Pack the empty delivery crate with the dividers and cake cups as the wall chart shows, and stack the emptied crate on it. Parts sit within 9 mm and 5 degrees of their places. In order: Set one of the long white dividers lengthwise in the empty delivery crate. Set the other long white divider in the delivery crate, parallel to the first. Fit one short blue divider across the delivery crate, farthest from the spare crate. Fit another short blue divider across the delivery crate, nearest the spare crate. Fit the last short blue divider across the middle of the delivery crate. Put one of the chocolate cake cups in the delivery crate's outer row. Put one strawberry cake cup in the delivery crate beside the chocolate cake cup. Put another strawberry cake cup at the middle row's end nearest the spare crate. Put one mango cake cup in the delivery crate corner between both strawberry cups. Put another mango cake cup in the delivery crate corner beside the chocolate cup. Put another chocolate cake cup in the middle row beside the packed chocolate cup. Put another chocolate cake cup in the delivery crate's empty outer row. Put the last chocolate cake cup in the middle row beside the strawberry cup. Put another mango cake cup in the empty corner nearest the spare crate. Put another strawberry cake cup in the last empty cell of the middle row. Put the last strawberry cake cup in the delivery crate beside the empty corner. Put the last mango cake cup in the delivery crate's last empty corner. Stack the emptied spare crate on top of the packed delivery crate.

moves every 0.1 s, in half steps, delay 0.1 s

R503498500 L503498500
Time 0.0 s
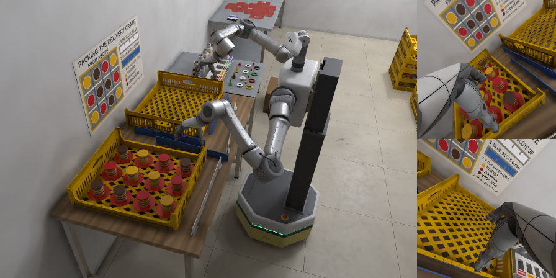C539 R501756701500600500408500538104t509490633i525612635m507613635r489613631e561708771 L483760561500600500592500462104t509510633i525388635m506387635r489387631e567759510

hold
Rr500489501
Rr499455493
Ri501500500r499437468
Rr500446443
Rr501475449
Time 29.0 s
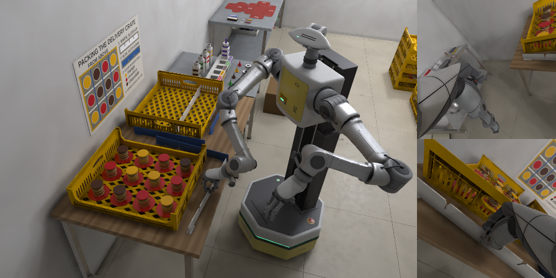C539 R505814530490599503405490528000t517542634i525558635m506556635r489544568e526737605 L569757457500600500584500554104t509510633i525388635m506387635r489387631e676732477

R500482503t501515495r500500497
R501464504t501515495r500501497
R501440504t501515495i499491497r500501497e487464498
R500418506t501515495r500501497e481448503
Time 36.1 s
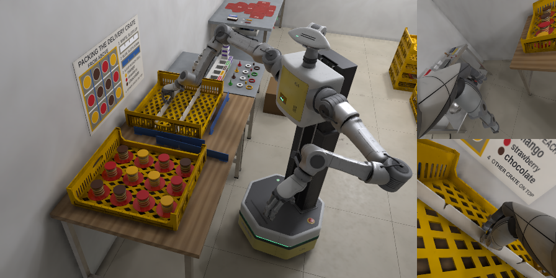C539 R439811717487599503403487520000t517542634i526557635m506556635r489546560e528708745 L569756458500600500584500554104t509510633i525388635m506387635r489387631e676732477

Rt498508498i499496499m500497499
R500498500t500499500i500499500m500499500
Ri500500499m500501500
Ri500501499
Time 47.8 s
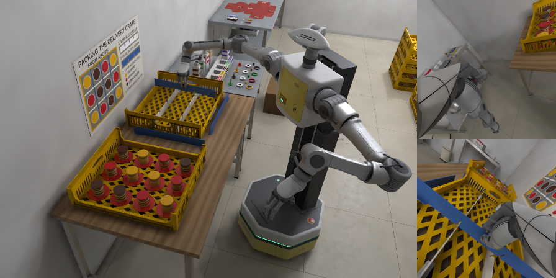C539 R466795741498600491471490405000t517542634i525557635m507556635r489547560e555730762 L569756458500600500584500554104t509510633i525388635m506387635r489387631e676732477

Rt499515494
Rt499515494
Rt499515494
Rt499515494
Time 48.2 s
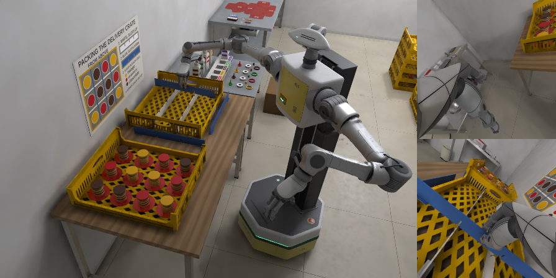C539 R466795741497600491471491405000t517542634i525557635m506556635r489547560e555730762 L569756458500600500584500554104t509510633i525388635m506387635r489387631e676732477

R503498497t499515494
Rt499515494
Rt499515495
Rt499515495
Rt498515495
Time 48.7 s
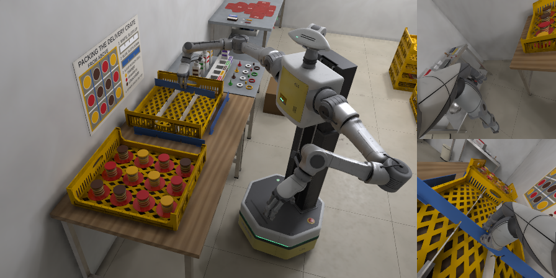C539 R466795741497600491471491405000t517542634i525557635m506556635r489547560e555730762 L569756458500600500584500554104t509510633i525388635m506387635r489387631e676732477

Rt498515494
R502502499500498500500t498515494
R503508497500494500500t498515494
R502520499500490500500t498515494
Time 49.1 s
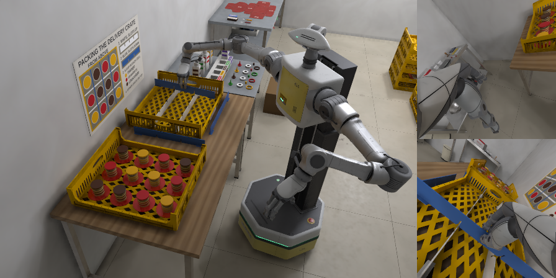C539 R466796740498600491473491404000t517542634i525557635m506556635r489547560e555731761 L569756458500600500584500554104t509510633i525388635m506387635r489387631e676732477

R500534500501486502500t498515494
R502546499500488500500t498515494e477530480
R503552500500494500500t498515495
R503548500t498515495
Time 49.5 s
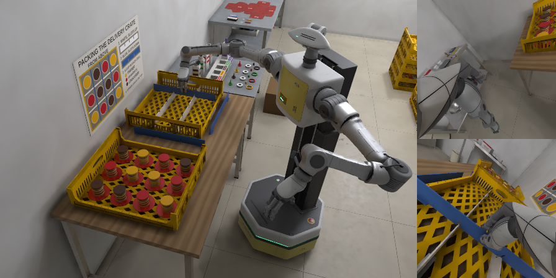C539 R466806740498600491481491402000t517542634i525557635m506556635r489547560e551737758 L569756458500600500584500554104t509510633i525388635m506387635r489387631e676731477

R503538500t498515495
R502518499t498515494
R502508499t497515494
R503500500t497515494
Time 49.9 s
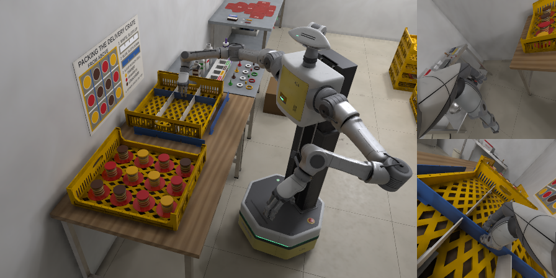C539 R466812740498600491481491402000t517542634i525557635m506556635r489547560e550741756 L569756458500600500584500554104t509510633i525388635m506387635r489387631e676732477

Rt497515494
Rt497515494
Rt498507498i499496499m500497499
Rt500500501i500499500m500499500
R501500502t500499500i500501500m500501500
hold
Rt500500499i500501499m500501499
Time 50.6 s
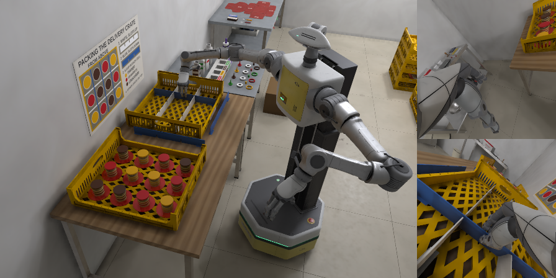C539 R466812740498600491481491402001t517540634i525558635m506557635r489547560e550741756 L569756458500600500584500554104t509510633i525388635m506387635r489387631e676732477

Rt500499500i500502500m500501500
R502490499t499495500i500506500m500506500
R502474499t499493500i500506500m500508500r500498505
R502454490t499495500i500505500r500497507
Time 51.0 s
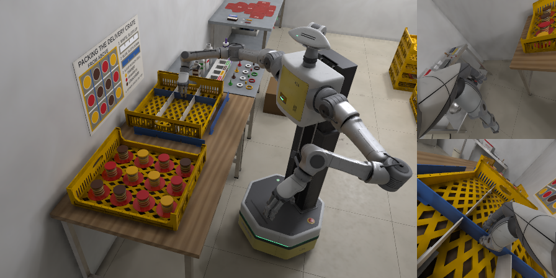C539 R466810740498600491481491402010t516536634i525563635m506562635r489546561e551740757 L569756458500600500584500554104t509510633i525388635m506387635r489387631e676732477

R499436474t500499500r500497507
R493438447m501502501r500499506
R488456417503500500500
R484472397504500499500r500500503e485482495
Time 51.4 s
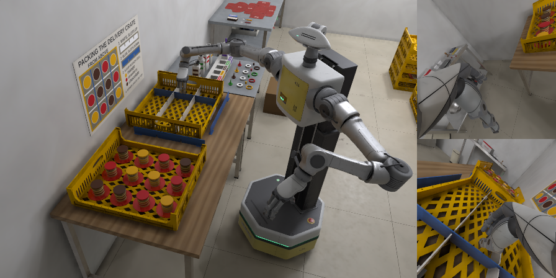C539 R464798730498600492481492402015t516535634i525566635m507566635r489543570e551734759 L570756458500600500584500554104t509510633i525388635m506387635r489387631e676732477

R484476391507502499500i501500501
R484476391507502499500
R486476390507502499500
R484478388510504499500
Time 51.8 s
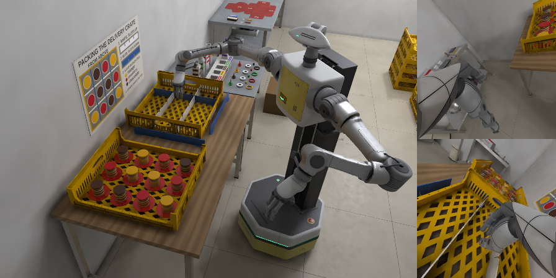C539 R461794706500600499479499402015t516535634i526566636m507566636r489543571e545732756 L569756458500600500584500554104t509510633i525388635m506387635r489387631e676731477

R483476390510504499500
R483476390509502498500
R484476391509502498500
R484476391510502499500
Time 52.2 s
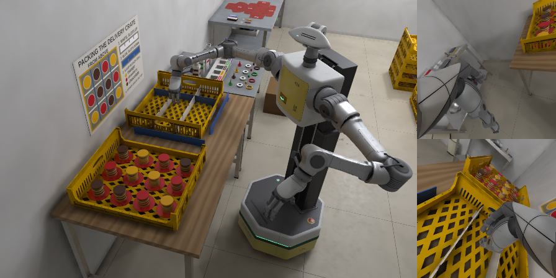C539 R457789683502600507477507403015t516535634i526566636m507566636r489543571e534734748 L569756458500600500584500554104t509510633i525388635m506387635r489387631e676731477

R484478391510502499500
R484478391508502501500
R484478391507504499500
R484480391509504498500
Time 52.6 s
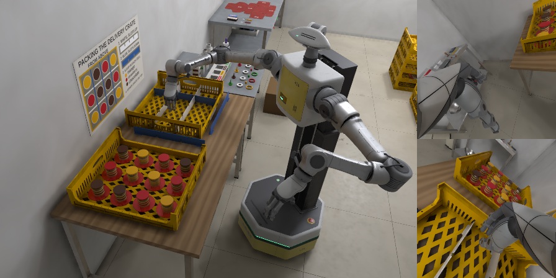C539 R453785660504599514475514404015t516535634i526566636m507566636r489543571e521738734 L569756458500600500584500554104t509510633i525388635m506387635r489387631e676731477

R484484391510502499500
R485508401510502499500
R488544420509502498500
R493574447506502498500
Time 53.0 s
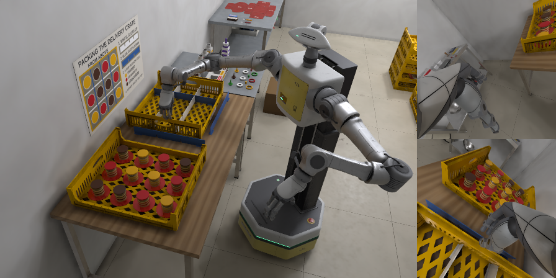C539 R449787639506597521474522406015t516535634i526566636m507566636r489543571e510742715 L569757457500600500584500554104t509510633i525388635m506387635r489387631e676731477

R497588479503502500500
R502578499501500502500
R502558506
R502534506
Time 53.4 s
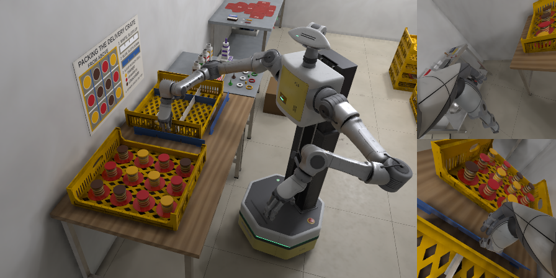C539 R449802635507597524474525407015t516535634i526566636m507566636r489543571e510749711 L569757458500600500584500554104t509510633i525388635m506387635r489387631e677732477

R503514503
hold
hold
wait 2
R500498503
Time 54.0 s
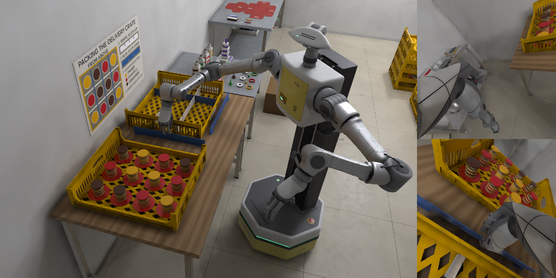C539 R449805636506597523474524407015t516535634i526566636m507566636r489543571e511751711 L569757458500600500584500554104t509510633i525388635m506387635r489387631e677732477

R500498506
hold
hold
hold
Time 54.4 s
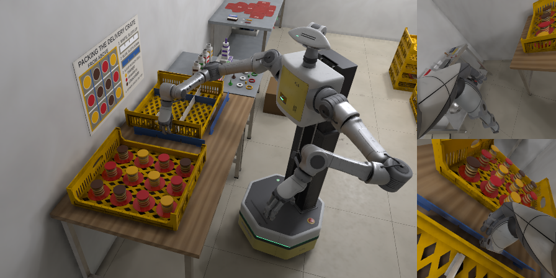C539 R449805636506597523474524407015t516535634i526566636m507566636r489543571e511751711 L569757458500600500584500554104t509510633i525388635m506387635r489387631e677732477

R497508503
R494518502
R494528502500502500500
R497534503
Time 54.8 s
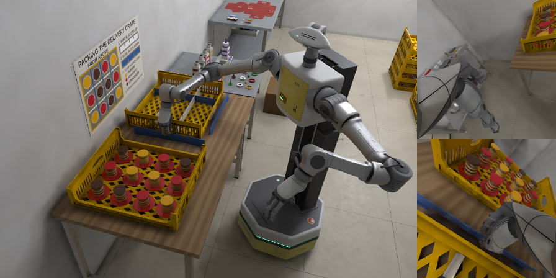C539 R448809636507597523473524407015t516535634i526566636m507566636r489543571e511752710 L569757457500600500584500554104t509510633i525388635m506387635r489387631e677732477

R501530502
R501522502
R501510502
hold
